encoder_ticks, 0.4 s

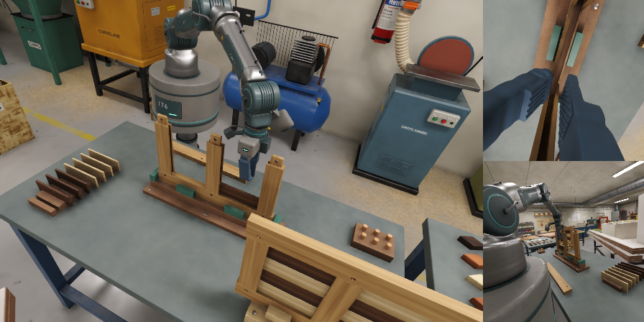R joints -48 61 52 0 67 -40, 528 546 987, 0 0 -100, -100 4 0, 14. Torso joints 255. Base. Camera 1137 716 1535, -74 -24 -63, -39 92 10
1506,2736,2642,2050,2809,1594,14,255,0,0,2048

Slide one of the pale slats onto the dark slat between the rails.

1557,2725,2623,2061,2856,1540,14,255,0,0,2048
